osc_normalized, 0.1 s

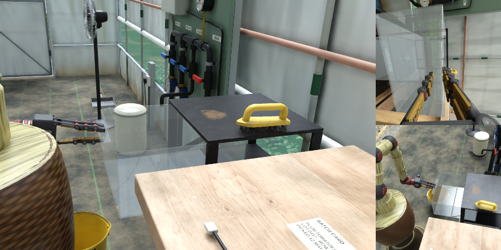R 462 58 851, 70 -70 -14, 10 -10 99, 25. Camera -317 -603 1282, 84 39 -37, 43 -90 4

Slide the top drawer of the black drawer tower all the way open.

[-0.047, 0.047, 0.000, -0.003, -0.004, 0.001, 1.00]
